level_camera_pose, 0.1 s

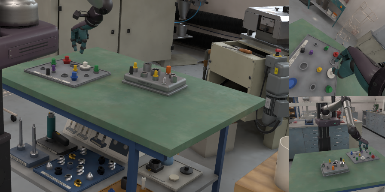R -232 523 1853, -3 100 2, -71 -3 71, 12, tips 15 28 124, 15 66 125, 6 43 74, -10 40 66, -21 39 60. Base. Camera 621, 3 36 93, 100 -7 0
R442631713497600502429497571012t500500500i500500500m500500500r500500500l500500500 B500500500

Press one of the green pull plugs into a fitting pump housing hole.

R425632717497600502429497571012
